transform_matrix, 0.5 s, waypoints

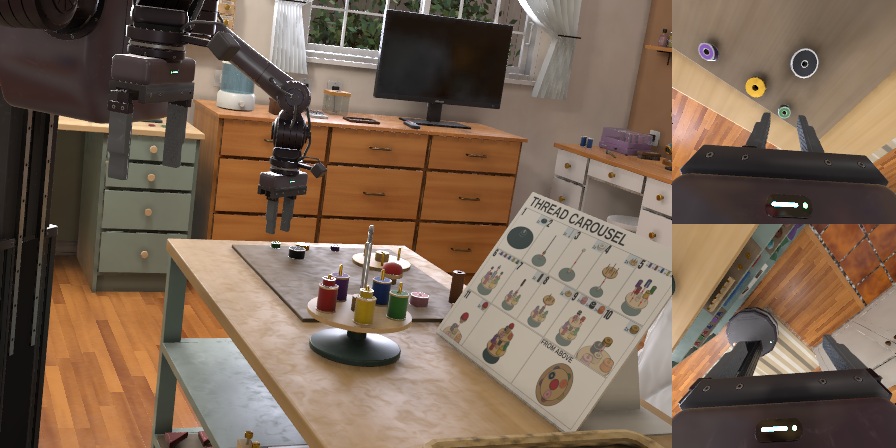R 366 -354 339, -1 0 -100, 0 -100 0, 110. L 165 604 55, -1 1 -100, -31 -95 0, 38. Base. Camera 914 -1335 542, -30 93 -22, 94 33 13
right matrix: 1.000 0.000 -0.005 0.366 0.000 -1.000 -0.001 -0.354 -0.005 0.001 -1.000 0.339; gripper: 0.110
left matrix: 0.949 -0.315 -0.007 0.165 -0.315 -0.949 0.006 0.604 -0.009 -0.003 -1.000 0.055; gripper: 0.038
base: 0.000 0.000 0.000

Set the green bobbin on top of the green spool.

right matrix: 1.000 0.000 -0.006 0.366 0.000 -1.000 0.001 -0.354 -0.006 -0.001 -1.000 0.339
left matrix: 0.949 -0.315 -0.004 0.165 -0.315 -0.949 -0.001 0.604 -0.004 0.003 -1.000 0.026; gripper: 0.000
